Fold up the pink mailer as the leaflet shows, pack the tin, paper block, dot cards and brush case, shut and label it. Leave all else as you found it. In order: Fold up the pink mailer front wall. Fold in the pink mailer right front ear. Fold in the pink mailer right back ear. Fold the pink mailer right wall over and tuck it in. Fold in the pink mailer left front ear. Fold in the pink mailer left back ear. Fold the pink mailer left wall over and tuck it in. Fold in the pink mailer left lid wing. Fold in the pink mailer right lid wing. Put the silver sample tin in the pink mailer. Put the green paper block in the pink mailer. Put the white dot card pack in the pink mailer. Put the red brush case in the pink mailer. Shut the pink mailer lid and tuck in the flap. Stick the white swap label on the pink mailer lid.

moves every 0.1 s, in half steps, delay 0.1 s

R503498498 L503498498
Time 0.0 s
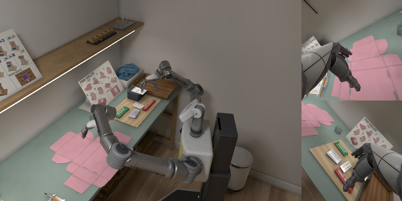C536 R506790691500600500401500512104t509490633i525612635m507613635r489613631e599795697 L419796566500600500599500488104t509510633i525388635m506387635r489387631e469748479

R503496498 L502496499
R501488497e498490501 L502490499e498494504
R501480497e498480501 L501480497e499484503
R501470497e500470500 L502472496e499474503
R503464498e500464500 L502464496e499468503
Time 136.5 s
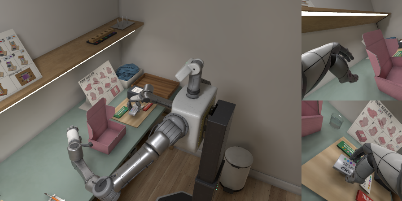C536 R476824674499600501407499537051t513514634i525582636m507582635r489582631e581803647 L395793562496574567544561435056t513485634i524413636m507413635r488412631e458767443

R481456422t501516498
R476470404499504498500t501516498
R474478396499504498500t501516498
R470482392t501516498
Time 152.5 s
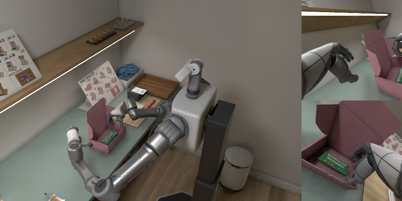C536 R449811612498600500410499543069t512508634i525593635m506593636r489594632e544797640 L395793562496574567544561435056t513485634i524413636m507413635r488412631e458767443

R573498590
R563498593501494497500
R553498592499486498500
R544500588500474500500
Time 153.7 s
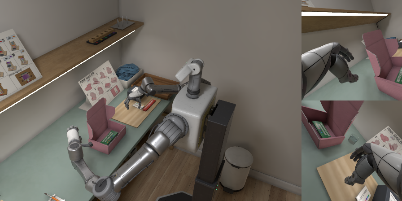C536 R477811664500600500400500493069t512508634i525593635m506593636r489594632e588774676 L395793562496574567544561435056t513485634i524413636m507413635r488412631e458767443

R523498569500462500500
R523500565500462500500
R522500563498462501500
R518498560498462501500
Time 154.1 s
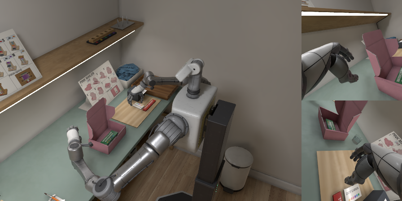C536 R481811679500600500406500465069t512508634i525593635m506593636r489594632e591761683 L395793562496574567544561435056t513485634i524413636m507413635r488412631e458767443

R517500557500462500500
R515500553500462500500
R515500549500462500500
R514500543500460500500
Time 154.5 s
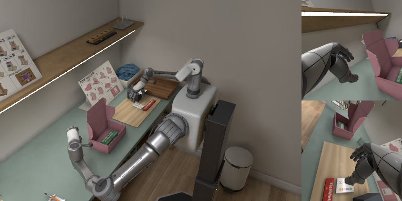C536 R484811691499600499419499441069t512508634i525593635m506593636r489594632e587756685 L395793562496574567544561435056t513485634i524413636m507413635r488412631e458767443

R512500539502460499500
R508502536502462499500
R507502530502464499500
R505500518502476499500
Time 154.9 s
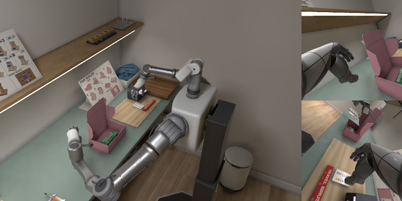C536 R486812700499600499439498421069t512508634i525593635m506593636r489594632e578755686 L395793562496574567544561435056t513485634i524413636m507413635r488412631e458767443

hold
hold
hold
hold
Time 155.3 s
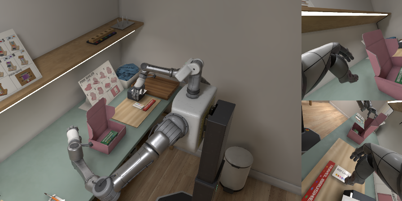C536 R487812702499600499447499415069t512508634i525593635m506593636r489594632e574754686 L395793562496574567544561435056t513485634i524413636m507413635r488412631e458767443

hold
R500498496
hold
hold
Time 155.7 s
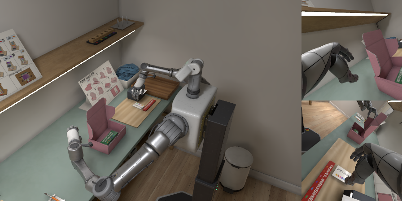C536 R486812702499600499447499415069t512508634i525593635m506593636r489594632e574754686 L395793562496574567544561435056t513485634i524413636m507413635r488412631e458767443

hold
R495534498500502500500t500497500i500503500m500503500r500503500
R490570498
R490584498500504500500
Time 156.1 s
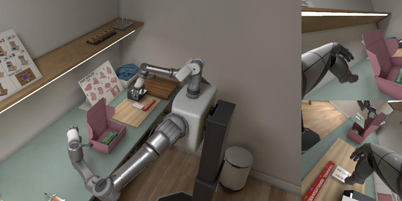C536 R486814702499600500447499415070t512508634i525594635m506594636r489594632e573755685 L395793562496574567544561435056t513485634i524413636m507413635r488412631e458767443

R493572499
R497558499
R501544497
R503532496500502500500
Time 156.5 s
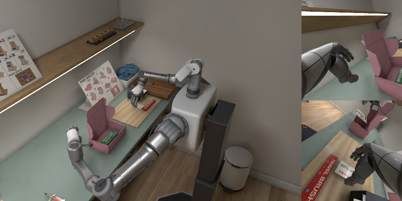C536 R484830702500600499445499416074t511506634i525596635m506596636r489596632e568763682 L395793562496574567544561435056t513485634i524413636m507413635r488412631e458767443

R504524498
R502514499
hold
hold
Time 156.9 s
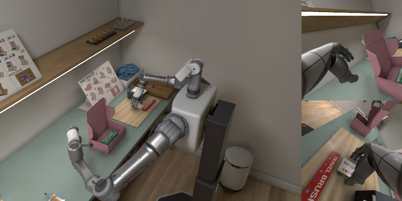C536 R484836702500600499445499417074t511505634i525596635m507596636r489596632e567765680 L395793562496574567544561435056t513485634i524413636m507413635r488412631e458767443

Rt500501500i500498500m500498500r500499500
Rt501504500i500495500m500495500r500495500
Rt501508500i500491500m500491500r500492500
Rt502511500i500490500m500489500r500490500
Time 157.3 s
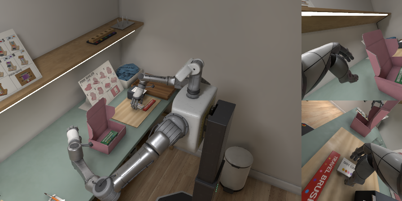C536 R484836702499600499445499417072t511506634i525594635m507595636r489595632e566765680 L395793562496574567544561435056t513485634i524413636m507413635r488412631e458767443

Rt502511500i500489500m500489500r500490500
Rt502511500i500489500m500489500r500489500
Rt502510500i500495500m500494500r500493500
Rt500503500i500499500m500500499r500495500
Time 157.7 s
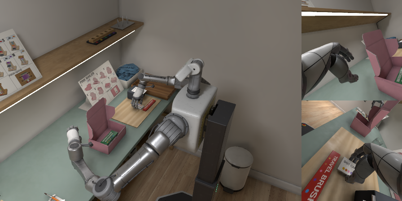C536 R484835702500600499445499417052t513514634i525582636m507582636r489582632e566765680 L395793562496574567544561435056t513485634i524413636m507413635r488412631e458767443

Rt500509499i499497499m500499499r500498499
Rt501515498i499494499m500497499
R504496498t501516498i499493499
R504472498t501517498i499491499m500495499
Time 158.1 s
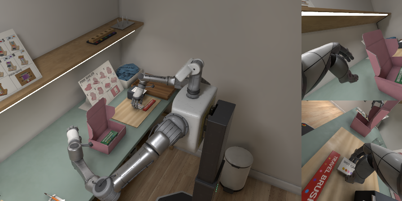C536 R484835702500600499445499417051t513514634i525581635m507582635r489580631e566765680 L395793562496574567544561435056t513485634i524413636m507413635r488412631e458767443

R500442496t501516498m500494499r500498500e512474514
R496412484t501516498e520462521
R493400470t501516498
R490412455500504500500t501516498
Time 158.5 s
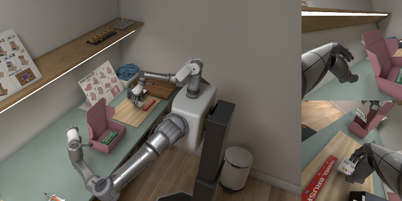C536 R484826701500600499445499417050t513515634i525581636m507581636r489580631e570760683 L395793562496574567544561435056t513485634i524413636m507413635r488412631e458767443

R488436447500510500500t501516498i500491498
R486464444498520501500t501516498
R485484442498532501500t501516498
R486496439498538501500t501516498
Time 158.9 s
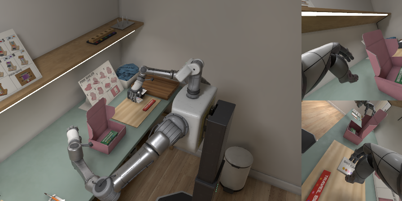C536 R481812691500600500439500421050t513515634i525581635m507581636r489580631e577757685 L395793562496574567544561435056t513485634i524413636m507413635r488412631e458767443

R487498437498540501500t501516498
R485498433499540503500t501516498
R484496431499540503500t501516498
R485496429499540503500t501516498
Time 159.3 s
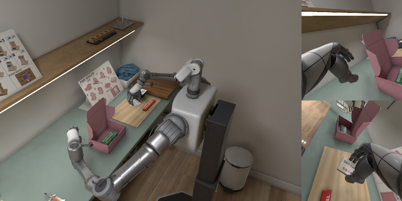C536 R478812679500600500419500441050t513515634i525581635m507581636r489580631e584759684 L395793562496574567544561435056t513485634i524413636m507413635r488412631e458767443

R483498425500540500500t501516498
R482498423500538500500t501516498
R481498422500538500500t501516498
R478498421499540503500t501516498
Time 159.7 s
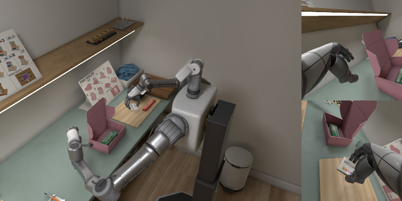C536 R474811664500600500406500466050t513515634i525581635m507581636r489580631e585766681 L395793562496574567544561435056t513485634i524413636m507413635r488412631e458767443

R478500419501540502500t501516498
R476500416501540502500t501516498
R473498415500540500500t501516498
R469498412500538500500t501516498
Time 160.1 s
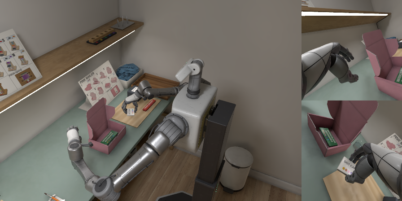C536 R470811647499600500400499495050t513515634i525581635m507581636r489580631e579780672 L395793562496574567544561435056t513485634i524413636m507413635r488412631e458767443

R466498410500536500500t501516498
R453500407502532499500t501516498
R439500406502528499500t501516498
R428500407502524499500t501516498
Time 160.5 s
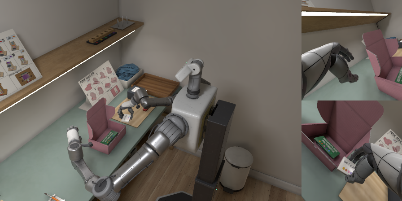C536 R462811629499600500402499521050t513515634i525581635m507581636r489580631e563792658 L395793562496574567544561435056t513485634i524413636m507413635r488412631e458767443

R425502410502522499500t501516498
R426502417500522500500t501516498
R429508426500520500500t501516498
R440536441500512500500t501516498
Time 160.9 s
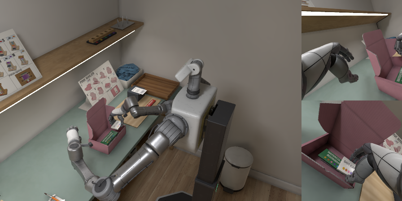C536 R447811610499600500407499538050t513515634i525581635m507581636r489580631e542796641 L395793562496574567544561435056t513485634i524413636m507413635r488412631e458767443

R452564457t501516498e470500460
R469572480t501516498e491504478
R482562496501500502500t501516498e501504488
R491548505t501516498
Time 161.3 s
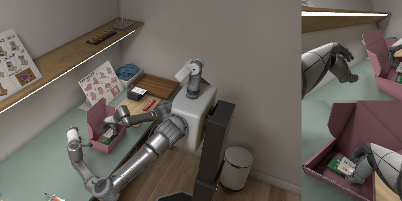C536 R436822601500600501410500543050t513515634i525581635m507581636r489580631e534796631 L395793562496574567544561435056t513485634i524413636m507413635r488412631e458767443

R497536506t501516498
R501522506t501516498
Rt501516498
Rt501516498
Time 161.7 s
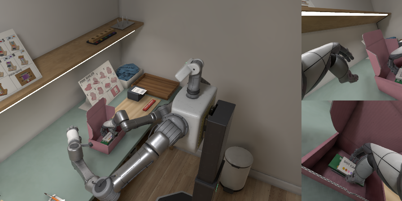C536 R434830601500600501410499543050t513515634i525581635m507581636r489580631e535798630 L395793562496574567544561435056t513485634i524413636m507413635r488412631e458767443

Rt501516498
Rt501516498
Rt501516498
R504500503t501516498
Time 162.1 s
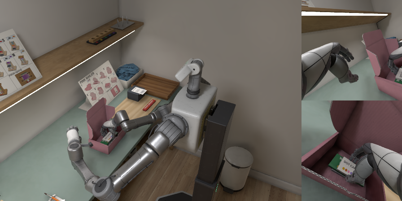C536 R434830601499600501410499543050t513515634i525581635m507581636r489580631e536798630 L395793562496574567544561435056t513485634i524413636m507413635r488412631e458767443

Rt501516498
Rt501516498
Rt501516498
Rt501516498
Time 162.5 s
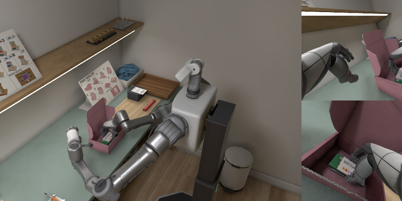C536 R434830602499600501410499543050t513515634i525581635m507581636r489580631e536798630 L395793562496574567544561435056t513485634i524413636m507413635r488412631e458767443

Rt501516498
Rt500508499i499496499m500497499r500499500
Rt500501500i500499500m500499500r500499500
Rt500499500i500501500m500501500r500501500
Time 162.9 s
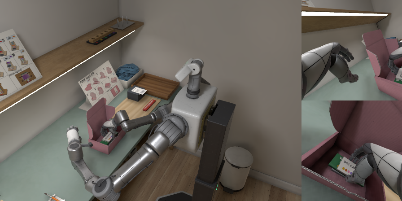C536 R434830602499600501410499543051t513514634i525581635m507581636r489580631e536798630 L395793562496574567544561435056t513485634i524413636m507413635r488412631e458767443

hold
Ri500501500m500502500r500502500
Rt500499500i500501500r500502500
Rt499496500i500505500m500505500r500506500
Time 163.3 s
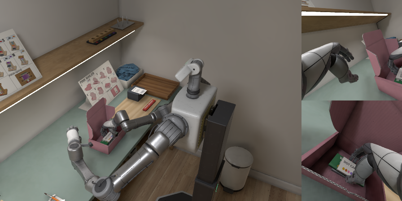C536 R434830602499600501410499543054t512513634i525582635m507583636r489581631e536798630 L395793562496574567544561435056t513485634i524413636m507413635r488412631e458767443

Rt499493500i500509500m500509500r500511500
Rt499496500r500509500
Rt500500499
Rt500503500
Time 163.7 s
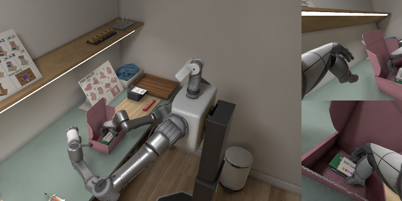C536 R434830602499600501410499543068t511507634i525591635m507591636r489591631e536798630 L395793562496574567544561435056t513485634i524413636m507413635r488412631e458767443

hold
R506476499
R510440497
R522416504
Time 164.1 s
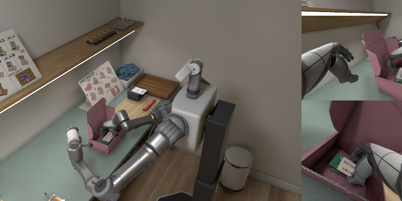C536 R435829602499600501410499543066t512510634i525592635m507592636r489592631e536798630 L395793562496574567544561435056t513485634i524413636m507413635r488412631e458767443

R542418519e503490528
R561440542e528496544
R575462564e551500554
R581480580
